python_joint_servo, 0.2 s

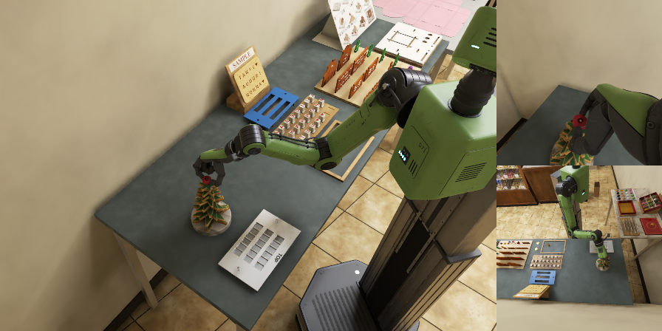R joints 18 15 108 -85 60, 588 -263 210, 33 27 -90, 64 -77 0, 13, tips 17 26 106, 18 63 108, 6 44 69, -10 42 60. Torso joints 851. Base. Camera 655 496 1159, -17 -63 -76, -97 25 1
arm.servo_j([0.312, 0.270, 1.881, -1.478, 1.043])
arm.gripper.move(0.013)
arm.move_thumb(0.017, 0.026, 0.106)
arm.move_index(0.018, 0.063, 0.108)
arm.move_middle(0.006, 0.044, 0.069)
arm.move_ring(-0.010, 0.042, 0.060)
torso.move(0.851)
base.move(0.000, 0.000, 0.000)

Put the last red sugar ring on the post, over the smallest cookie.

arm.servo_j([0.296, 0.268, 1.864, -1.444, 1.043])
arm.gripper.move(0.011)
arm.move_index(0.019, 0.061, 0.108)
